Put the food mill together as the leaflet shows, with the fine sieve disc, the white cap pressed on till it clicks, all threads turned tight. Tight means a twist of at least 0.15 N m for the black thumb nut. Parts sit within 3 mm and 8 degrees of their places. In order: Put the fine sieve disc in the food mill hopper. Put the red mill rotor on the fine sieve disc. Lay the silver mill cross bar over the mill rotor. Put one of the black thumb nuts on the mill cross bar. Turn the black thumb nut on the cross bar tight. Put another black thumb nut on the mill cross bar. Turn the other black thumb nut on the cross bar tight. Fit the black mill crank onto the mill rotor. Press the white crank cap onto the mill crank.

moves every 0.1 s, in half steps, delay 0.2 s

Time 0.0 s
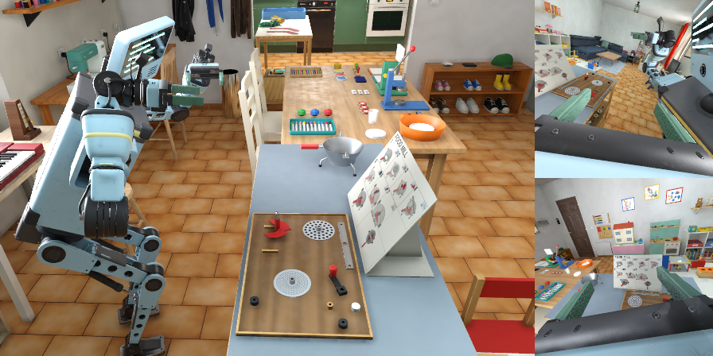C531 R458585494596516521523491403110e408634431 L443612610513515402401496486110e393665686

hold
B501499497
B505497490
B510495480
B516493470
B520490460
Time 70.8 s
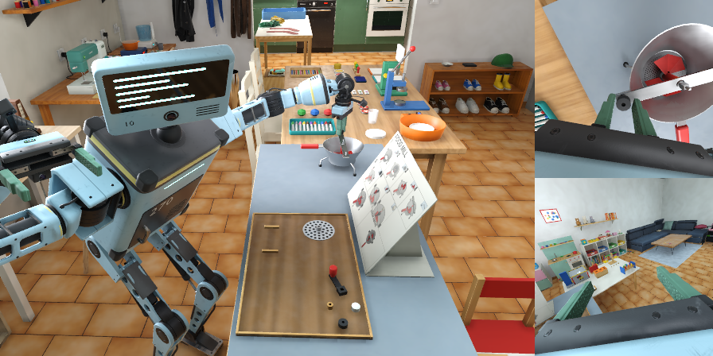C531 R417585388575516436436491423110e338634391 L578680640500600500464500407030e504643631

L500500500502392501500
L500500500502392501500
L501502498500390500500
L500500500500390500500
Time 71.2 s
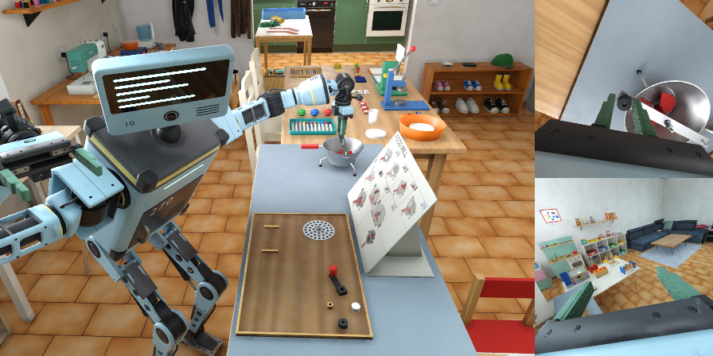C531 R417585388575516436436491423110e337634391 L578680640500600499545500411030e504644631

L500500500500390500500
L500500500500392500500
L500500500499392502500
L500500500499392502500
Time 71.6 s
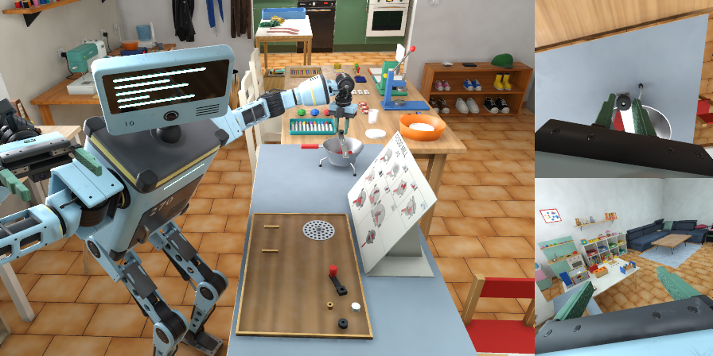C531 R417585388575516436436491423110e338634391 L579680640501600499593499464030e504643631

L500500500500390500500
L498500499502390501500
L498500499500392500500
L500500500500392500500
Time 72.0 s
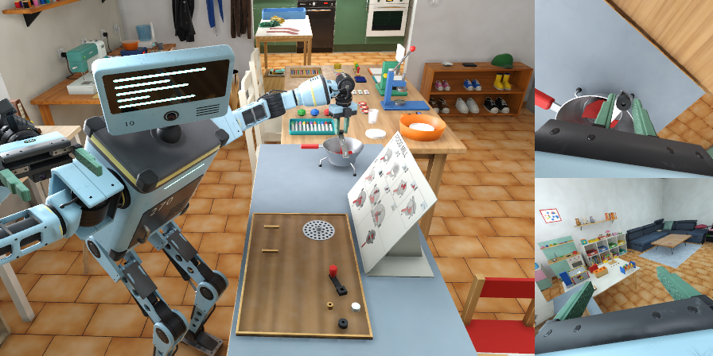C531 R418585388575516436436491423110e338634391 L579680641501600500584500554030e504643631

L499498502500398500500
L501500498500438500500
L500500500500478500500
hold
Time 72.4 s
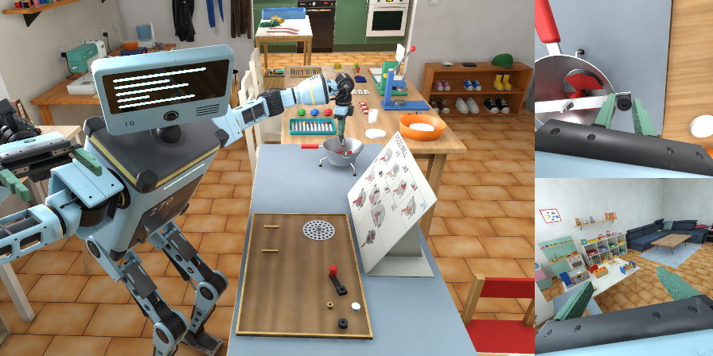C531 R418585388575516436436491423110e337634391 L579680640501600500529500596030e503641632

hold
L501500503
L501500503500502500489
hold
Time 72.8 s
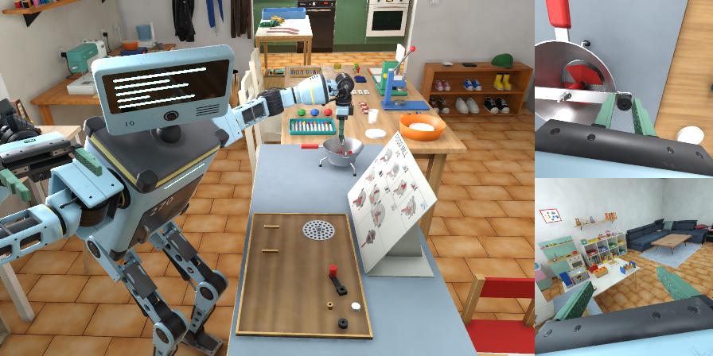C531 R417585388575516436436491423110e338634391 L579680640501600500519500598030e503642631

L499500502500500500500
L499500502500500500494
L499500502500506500500
L500500500500546500500
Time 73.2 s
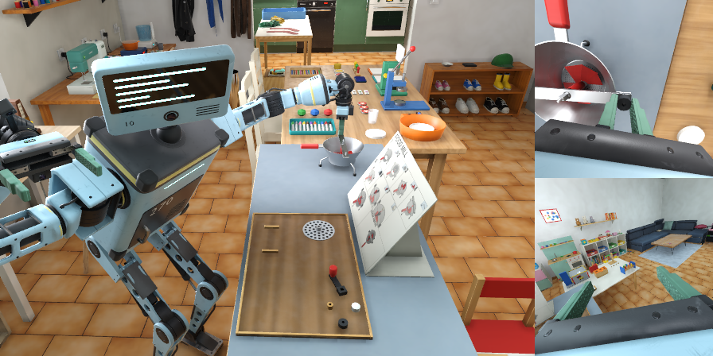C531 R417585388575516436436491423110e337634391 L579680640501600499520500598022e504642631

L500500500500588500500
L499500502500606500500
L499500502500608500500
L501500503500610500500
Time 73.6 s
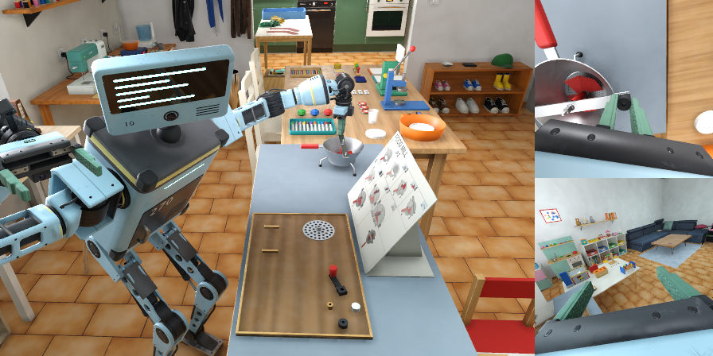C531 R417585388575516436436491423110e338634391 L579680640501600499561500580022e504643631

L502500501501608498500
L500500500501608498500
L500500500501610498500
L500500500500610500500
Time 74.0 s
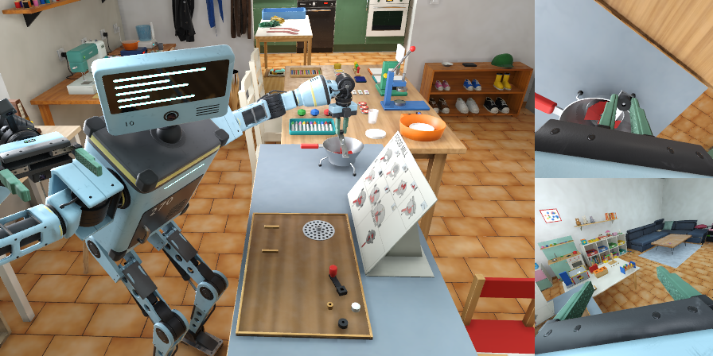C531 R418585388575516436436491423110e338634391 L579680641500600499600500509022e504643631

L503500499500608500500
L503500499500608500500
L500500500498610499500
L500500500498610499500
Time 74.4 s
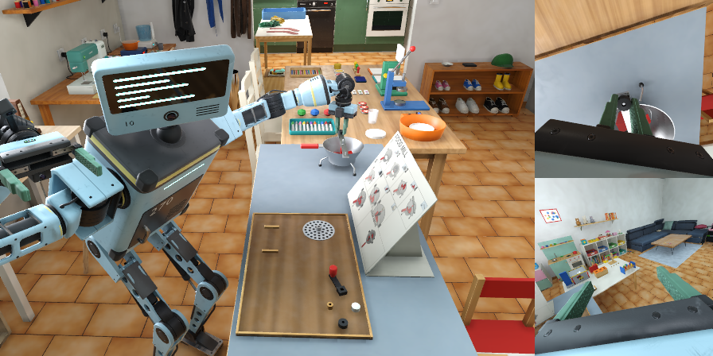C531 R418585388575516436436491423110e338634391 L579680641500600500573500432022e505645630

L500500500500608500500
L501500498498608499500
L501500498498610499500
L500500500498610499500
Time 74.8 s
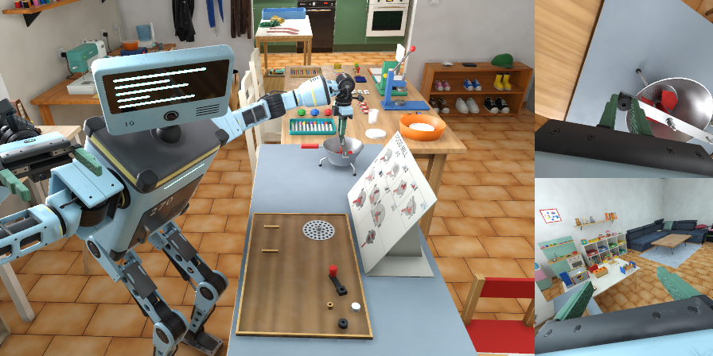C531 R417585388575516436436491423110e338634391 L579680641500600500498500400022e505644630

L500500500498608499500
L500500500500608500500
L501500498500610500500
L501500498500610500500
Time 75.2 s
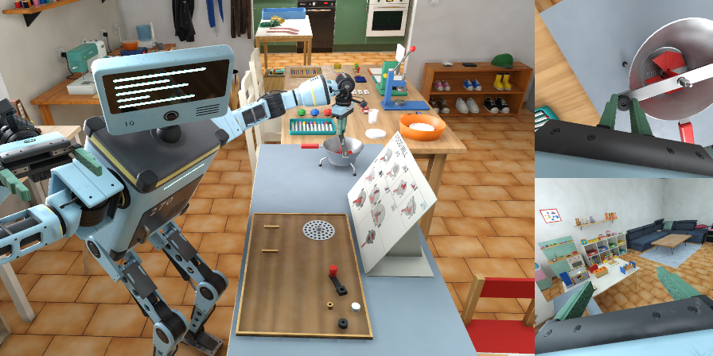C531 R417585388575516436436491423110e338634391 L579680641500600500425500434022e504644631

L501500498498610499500
L500500500498610499500
L500500500500608500500
L501500498500608500500
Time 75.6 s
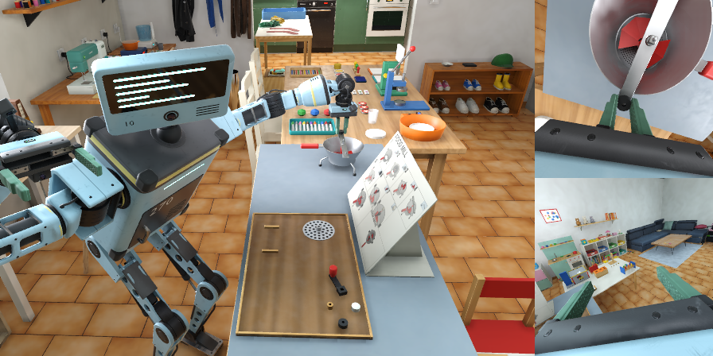C531 R418585388575516436436491423110e338634391 L579680641500600500401500512022e504643631

L501500498500610500500
L501500498498610499500
L498500499498602499500
L498500499500564500500
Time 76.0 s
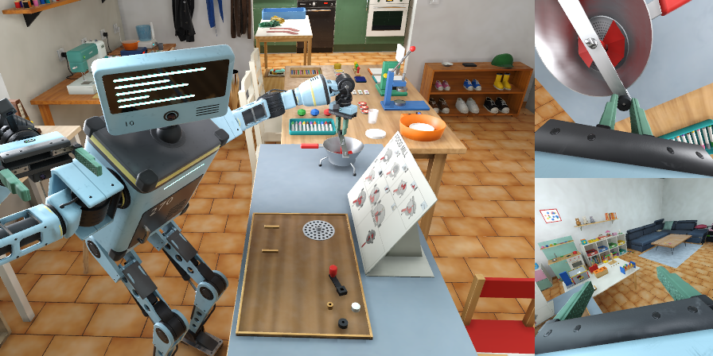C531 R417585388575516436436491423110e338634391 L579680641500600500434500575021e504643631

L501500498500522500510
L501500498500502500508
hold
hold
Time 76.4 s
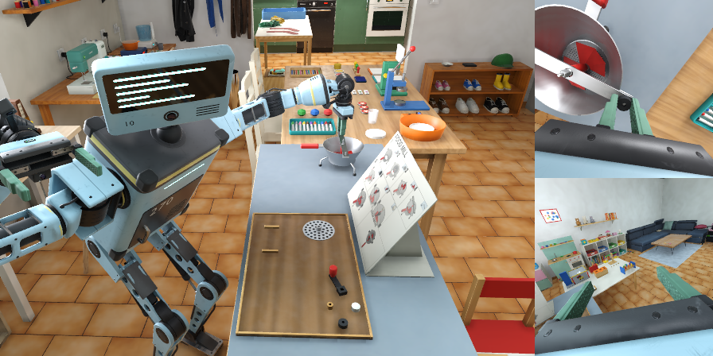C531 R417585388575516436436491423110e337634391 L579680641501600500478500598031e504643631

L499500502500492500500
L499500502500454500500
L500500500500412500500
L500500500500394500500
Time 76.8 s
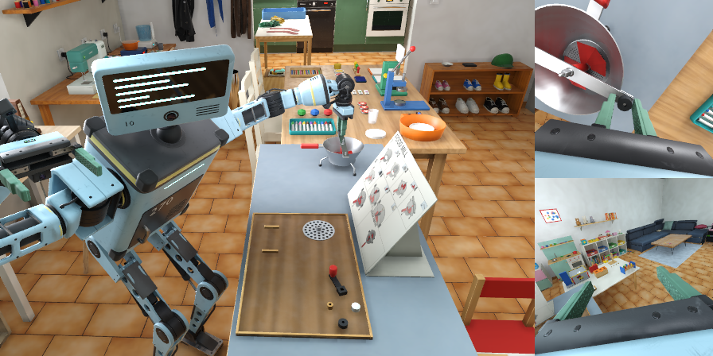C531 R418585388575516436436491423110e338634391 L579680641501600500471500596029e504642631

L500500500500390500500
L500498500500390500500
L500500500500392500500
L500500500500392500500
